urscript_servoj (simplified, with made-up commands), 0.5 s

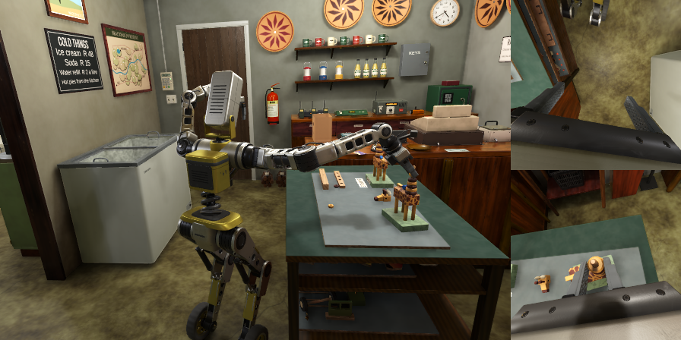R joints 70 122 -59 72 -93 69 13, 163 -808 235, 32 -53 -79, -86 -52 0, 28. L joints 148 23 -129 68 140 -104 32, 448 191 368, 0 0 -100, 0 100 0, 110. Torso joints 348. Base. Camera -1117 -907 635, 81 50 -30, 52 -86 -5
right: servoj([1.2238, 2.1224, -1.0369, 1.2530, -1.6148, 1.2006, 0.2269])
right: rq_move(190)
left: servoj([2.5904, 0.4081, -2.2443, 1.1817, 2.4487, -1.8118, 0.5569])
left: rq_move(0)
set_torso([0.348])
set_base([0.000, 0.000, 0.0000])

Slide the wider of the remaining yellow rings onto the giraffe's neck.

right: servoj([1.2378, 2.1301, -1.0719, 1.2685, -1.6121, 1.1781, 0.2337])
right: rq_move(203)
set_base([0.000, 0.000, -0.0001])
